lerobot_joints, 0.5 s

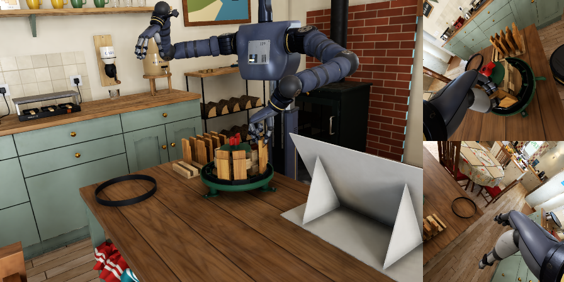R joints 80 56 -42 108 -111 103 -142, 531 -303 495, 0 0 -100, 100 0 0, 96, tips 15 -12 123, 21 106 124, 4 106 125, -13 107 122, -28 104 102. L joints 66 51 -72 69 112 -68 -72, 586 294 192, 2 -1 -100, -19 98 -1, 7, tips 15 -35 124, 24 -58 125, 6 -57 126, -10 -42 56, -22 -42 51. Torso joints 789. Base. Camera 1549 895 560, -72 -63 -30, -64 77 -7
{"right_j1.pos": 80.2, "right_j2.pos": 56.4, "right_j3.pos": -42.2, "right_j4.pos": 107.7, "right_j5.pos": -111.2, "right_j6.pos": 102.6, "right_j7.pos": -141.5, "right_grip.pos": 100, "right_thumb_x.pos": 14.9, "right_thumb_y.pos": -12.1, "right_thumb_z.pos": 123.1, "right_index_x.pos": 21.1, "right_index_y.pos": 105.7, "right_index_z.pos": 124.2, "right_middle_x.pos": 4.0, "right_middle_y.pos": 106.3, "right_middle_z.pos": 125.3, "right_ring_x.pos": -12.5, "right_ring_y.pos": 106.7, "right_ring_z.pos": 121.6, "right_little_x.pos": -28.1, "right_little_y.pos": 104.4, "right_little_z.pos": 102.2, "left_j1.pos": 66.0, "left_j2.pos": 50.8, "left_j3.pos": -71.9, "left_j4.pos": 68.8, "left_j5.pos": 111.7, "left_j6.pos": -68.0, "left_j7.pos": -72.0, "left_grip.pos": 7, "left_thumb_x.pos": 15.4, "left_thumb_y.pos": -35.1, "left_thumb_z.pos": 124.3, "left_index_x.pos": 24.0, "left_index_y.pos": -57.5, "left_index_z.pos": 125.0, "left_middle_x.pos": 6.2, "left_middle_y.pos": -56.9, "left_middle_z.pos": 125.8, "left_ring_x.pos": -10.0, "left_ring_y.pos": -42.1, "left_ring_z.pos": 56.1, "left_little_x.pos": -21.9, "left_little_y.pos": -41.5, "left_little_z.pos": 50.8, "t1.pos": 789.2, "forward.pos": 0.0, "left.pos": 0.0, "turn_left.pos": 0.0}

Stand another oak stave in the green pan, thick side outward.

{"right_j1.pos": 80.3, "right_j2.pos": 56.4, "right_j3.pos": -42.2, "right_j4.pos": 107.7, "right_j5.pos": -111.2, "right_j6.pos": 102.6, "right_j7.pos": -141.6, "right_grip.pos": 100, "right_thumb_x.pos": 14.9, "right_thumb_y.pos": -12.0, "right_thumb_z.pos": 123.1, "right_index_x.pos": 21.1, "right_index_y.pos": 105.6, "right_index_z.pos": 124.3, "right_middle_x.pos": 3.9, "right_middle_y.pos": 106.3, "right_middle_z.pos": 125.3, "right_ring_x.pos": -12.6, "right_ring_y.pos": 106.7, "right_ring_z.pos": 121.6, "right_little_x.pos": -28.2, "right_little_y.pos": 104.3, "right_little_z.pos": 102.2, "left_j1.pos": 65.0, "left_j2.pos": 50.1, "left_j3.pos": -73.9, "left_j4.pos": 66.8, "left_j5.pos": 113.0, "left_j6.pos": -66.0, "left_j7.pos": -74.6, "left_grip.pos": 0, "left_thumb_x.pos": 16.3, "left_thumb_y.pos": -50.1, "left_thumb_z.pos": 119.2, "left_index_x.pos": 22.8, "left_index_y.pos": -51.4, "left_index_z.pos": 122.9, "left_middle_x.pos": 5.7, "left_middle_y.pos": -49.1, "left_middle_z.pos": 122.3, "left_ring_x.pos": -10.4, "left_ring_y.pos": -41.5, "left_ring_z.pos": 56.7, "left_little_x.pos": -21.6, "left_little_y.pos": -41.5, "left_little_z.pos": 50.7, "t1.pos": 789.0, "forward.pos": 0.0, "left.pos": 0.0, "turn_left.pos": 0.0}
